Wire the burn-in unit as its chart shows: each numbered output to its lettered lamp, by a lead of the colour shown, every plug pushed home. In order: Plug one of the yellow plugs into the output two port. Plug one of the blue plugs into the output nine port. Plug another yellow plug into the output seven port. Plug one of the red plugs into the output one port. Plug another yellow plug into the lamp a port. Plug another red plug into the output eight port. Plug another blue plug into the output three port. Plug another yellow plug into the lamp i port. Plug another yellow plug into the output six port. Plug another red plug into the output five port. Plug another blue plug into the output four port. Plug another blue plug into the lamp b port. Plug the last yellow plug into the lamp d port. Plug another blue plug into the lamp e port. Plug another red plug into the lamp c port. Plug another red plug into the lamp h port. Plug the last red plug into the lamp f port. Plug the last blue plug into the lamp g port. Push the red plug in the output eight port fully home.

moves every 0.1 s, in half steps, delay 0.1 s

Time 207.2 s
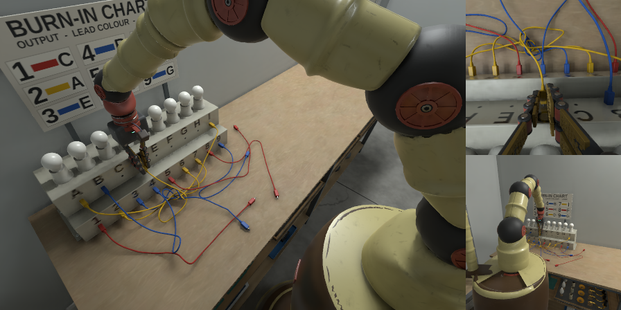C544 R433641378502600499435500424012e510514335

hold
R491490507
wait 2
R496494504502500504490
R500498500502500502512
R502498498
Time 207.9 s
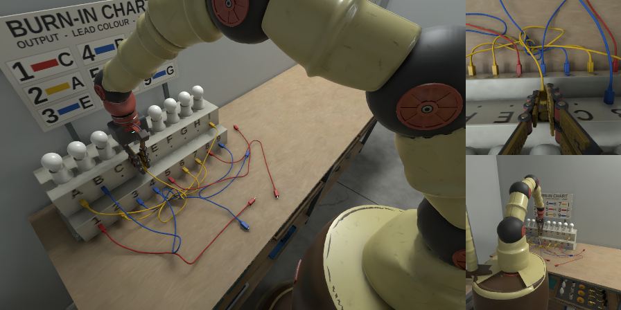C544 R433641378502600499435500424012e510514335

hold
hold
R502498500500500502500
hold
R502498498
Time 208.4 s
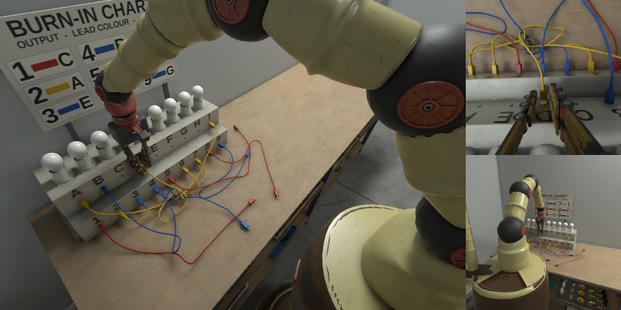C544 R433641378501600499435500424024e510513335

R504500496
R506502495502502500500
R508502495502502502500
R508502495
hold
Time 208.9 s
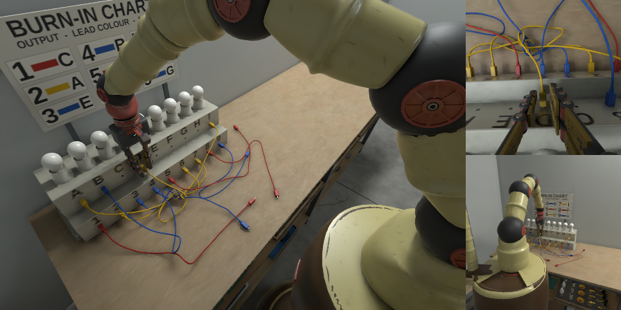C544 R434643377500600500434500425024e511513334

hold
R500496500500500500476
hold
hold
hold
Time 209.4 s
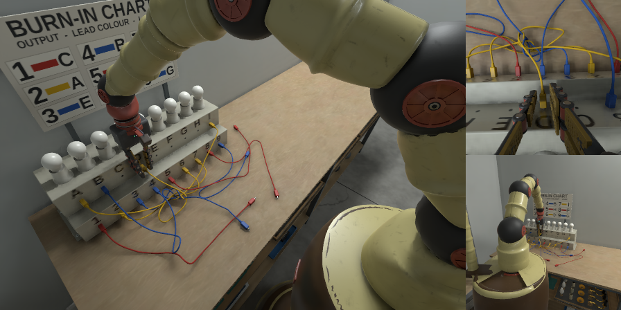C544 R434643377500600500434500425024e511513334

hold
hold
hold
hold
hold
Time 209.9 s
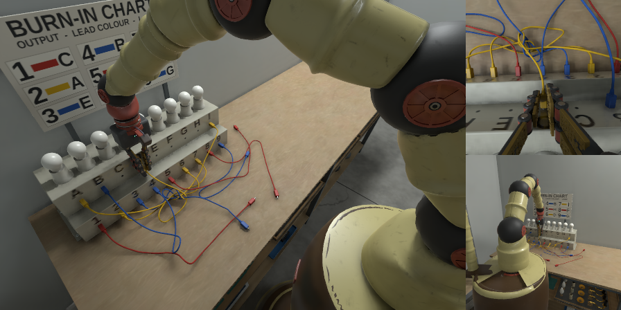C544 R434643377500600500434500425012e511513334

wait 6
R502496498
hold
hold
R502496500
R498494504502500502500
R493494507
R491492509
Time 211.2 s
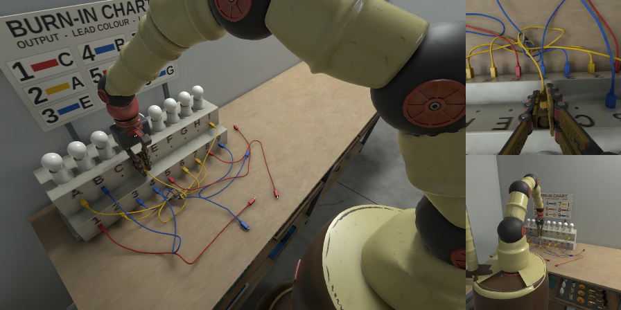C544 R434643377500600500434500425012e511513334

R487492513502500504500
R483492515503500506500
R483490517
hold
hold
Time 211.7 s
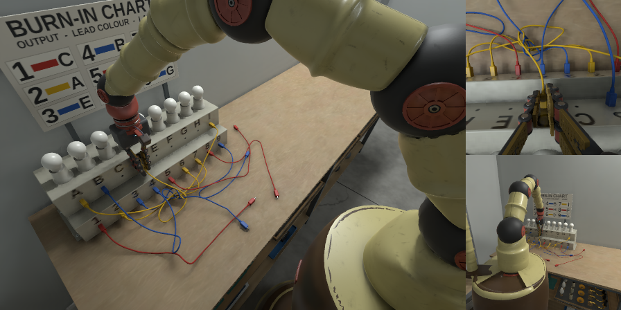C544 R434643378500600500434500425012e510514334

R498494504502500504500
R504498496502500502500
R506498495
R506498495500500500500
hold
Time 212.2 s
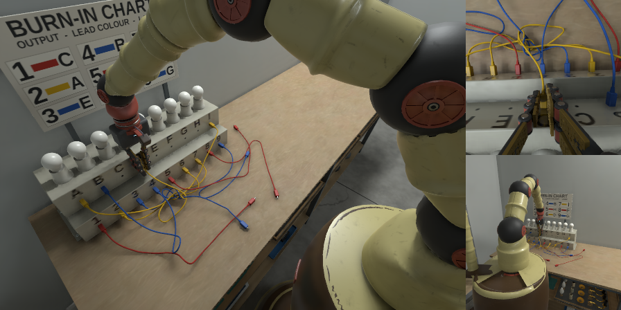C544 R434643378499600501434500425012e510513334

hold
R504496498500500500500
hold
hold
hold
R504496496500500500513
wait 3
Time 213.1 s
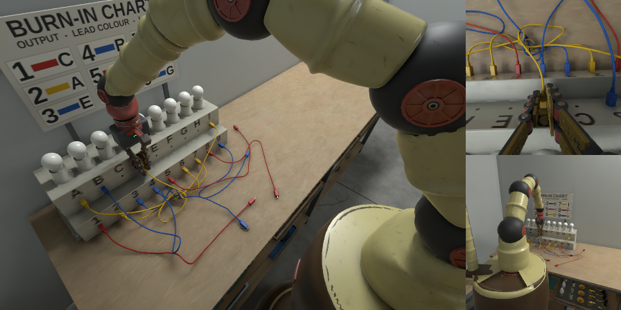C544 R434643378499600501434500425012e511513334

hold
hold
hold
R500498502
R502496500
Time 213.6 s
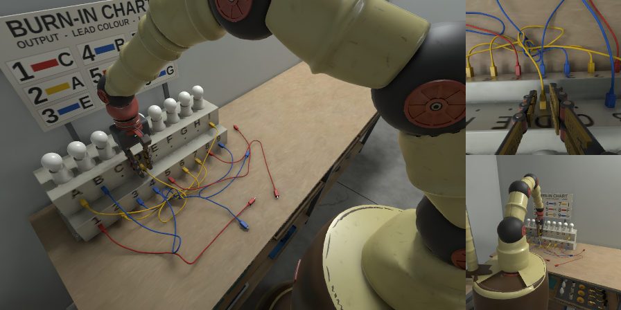C544 R434643377500600501434500425025e511513334

R506486497
R511474493
R521458490
R535448487498496500519
R562454477498470500500
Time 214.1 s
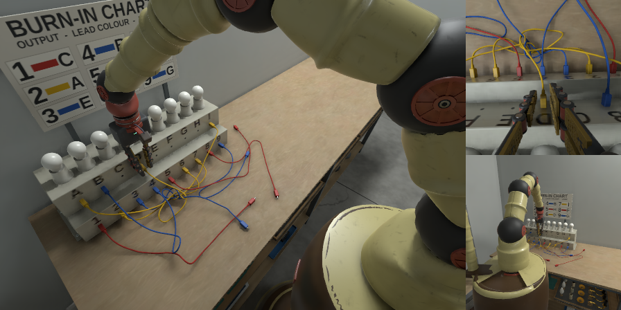C544 R436639376500600501434500425025e513509332

R591474467500440500500
R601492462500422498500
R597498466500414498500
R587504469500412498500
R583504471500414498500
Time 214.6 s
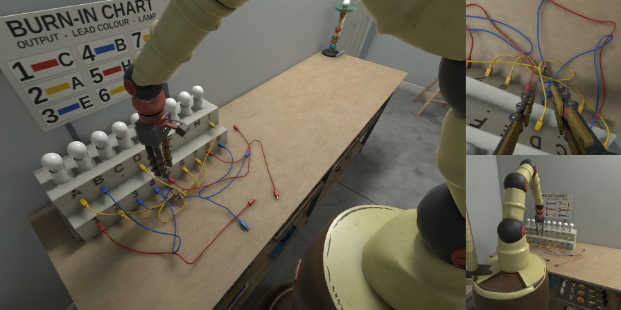C544 R457633368499600500481500402037e527494326

R579502470500414498500
R577502472500414498500
R577502472500414498500
R577502472500414498500
R574502474502414498500
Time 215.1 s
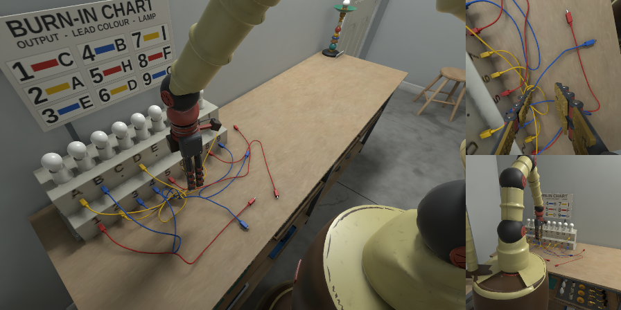C544 R477634360499600500557500418044e539487322

R574502474502414498500
R575502472500412498500
R577502472500412498500
R579508470500414498500
R579518470500414500500
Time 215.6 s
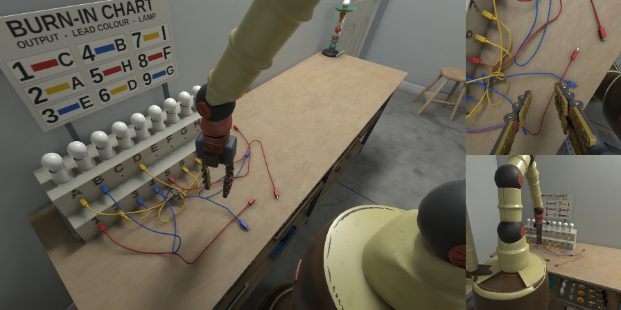C544 R497635353500600500599500484044e549481317

R572540474500414500500
R562562479500416498500
R539574485500428498500
R519572494500442498500
R506546499502466500500
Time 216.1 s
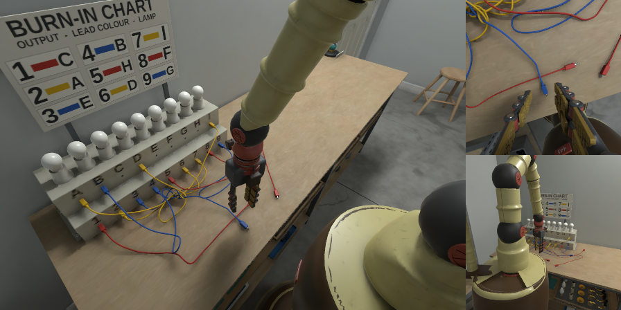C544 R513648347500600500583500555044e551484319

hold
R504496498500498500500
R504496498500500500500
R500498500500500500479
R500508496506500504500
